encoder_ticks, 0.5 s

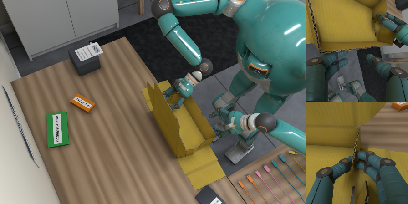R joints 114 53 -103 128 -156 85 29, 550 -100 38, 82 -2 -58, -4 -100 -2, 0, tips 0 -10 145, 12 5 144, -12 3 146. L joints 60 74 -37 133 -103 48 -36, 447 89 61, 29 -68 -68, -35 -73 58, 34, tips 0 26 145, 12 -26 147, -12 -25 147. Torso joints 383. Base. Camera 1042 440 1199, -33 -43 -84, -81 59 2
3342,2655,881,3506,278,3020,2375,0,0,-10,145,12,5,144,-12,3,146,2734,2895,1632,3556,874,2594,1633,34,0,26,145,12,-26,147,-12,-25,147,383,0,0,2048

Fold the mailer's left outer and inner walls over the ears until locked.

3341,2654,879,3499,287,3013,2369,0,0,17,129,12,-14,135,-12,-16,135,2809,2870,1625,3575,899,2720,1830,39,0,29,145,12,-28,147,-12,-28,147,382,0,0,2048
